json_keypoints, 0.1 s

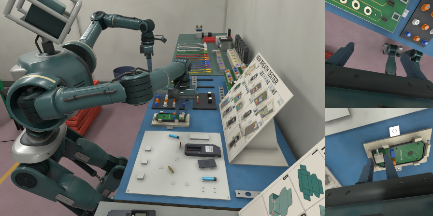R 515 -4 50, 0 1 -100, -98 17 0, 25. L 387 343 145, 0 0 -100, 0 -100 0, 110. Base. Camera 404 -881 567, 3 87 -49, 100 -6 -5
{"right": {"points": [514.9, -5.0, 170.4, 537.1, -8.3, 50.4, 492.4, -0.4, 50.5]}, "left": {"points": [387.4, 342.7, 265.1, 387.6, 277.7, 145.1, 387.4, 407.7, 145.1]}, "base": [0.0, 0.0, 0.000]}

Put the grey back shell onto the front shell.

{"right": {"points": [513.5, -6.0, 175.1, 535.6, -9.3, 55.0, 490.9, -1.4, 55.2]}, "base": [0.2, 0.1, 0.000]}
